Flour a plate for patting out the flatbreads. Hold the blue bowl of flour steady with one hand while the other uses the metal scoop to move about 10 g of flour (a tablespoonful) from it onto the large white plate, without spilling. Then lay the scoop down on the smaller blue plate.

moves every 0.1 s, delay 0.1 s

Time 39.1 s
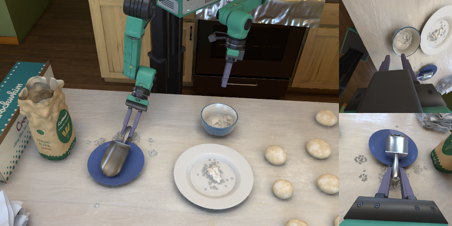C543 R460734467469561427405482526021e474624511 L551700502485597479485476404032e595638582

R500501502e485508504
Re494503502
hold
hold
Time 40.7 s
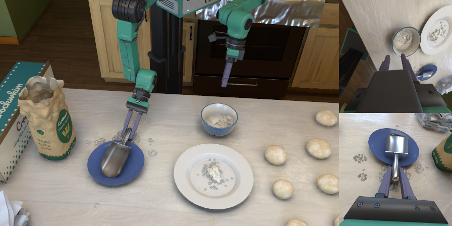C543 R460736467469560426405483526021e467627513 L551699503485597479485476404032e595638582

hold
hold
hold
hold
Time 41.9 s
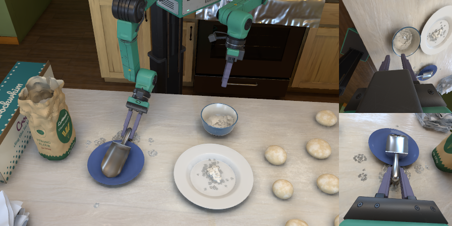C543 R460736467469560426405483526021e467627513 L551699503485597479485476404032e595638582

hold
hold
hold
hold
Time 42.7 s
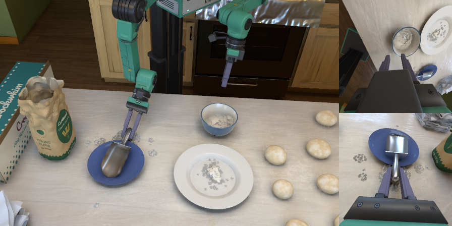C543 R460736467469560426405483526021e467627513 L551699503485597479485476404032e595638582

hold
hold
hold
R500498502
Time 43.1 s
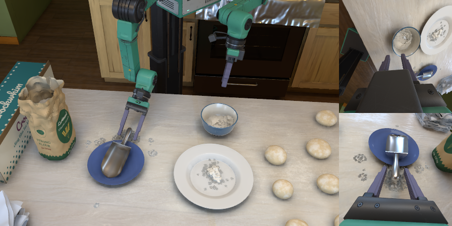C543 R460736467469560426405483526050e467627513 L551699502485597479485476404032e595638582

R502495505e495497502
R503492509e491497504
R504487514e491492505
R506483516e488489507
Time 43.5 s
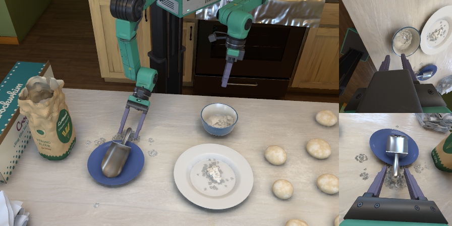C543 R461734468469560426405483526050e465626514 L551699502485597479485476404032e595638582

R508479516e492485506
R507475516
R505471513
R503471509
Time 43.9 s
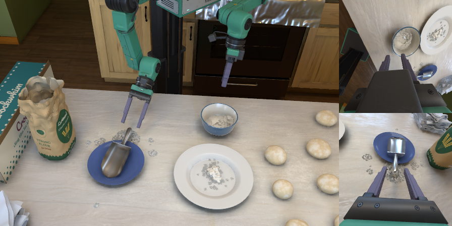C543 R464725475469560426405483526050e462619516 L551699503485597479485476404032e595637582

R502477506
R501485504
R499493502
hold
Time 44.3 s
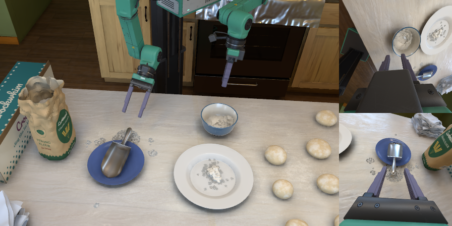C543 R465716478469560426405483526050e466609519 L551699503485597479485476404032e595637582

hold
R500499502
hold
hold
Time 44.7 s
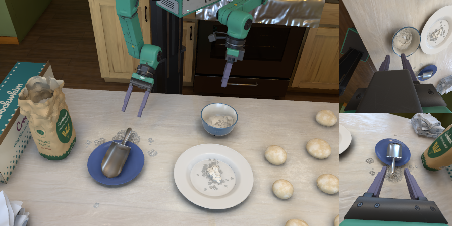C543 R465716478469560426405483526050e466608519 L551700502485597479485477404032e595637582

hold
hold
hold
hold
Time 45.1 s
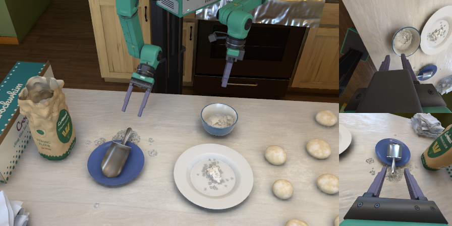C543 R465715478469560426405483526050e466608519 L551699503485597479485476404032e595637582

hold
hold
hold
hold
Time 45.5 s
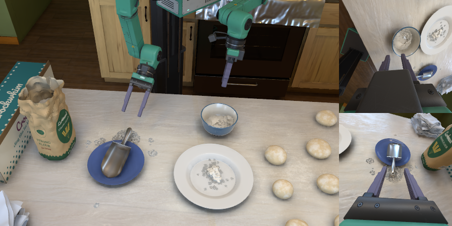C543 R465716478469560426405483526050e466608519 L551699502485597479485476404032e595637582

hold
hold
hold
hold
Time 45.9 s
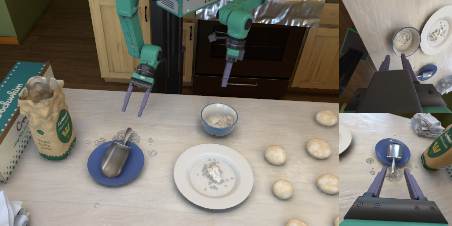C543 R465716478469560426405483526050e466608519 L551699503485597479485476404032e595637582

done
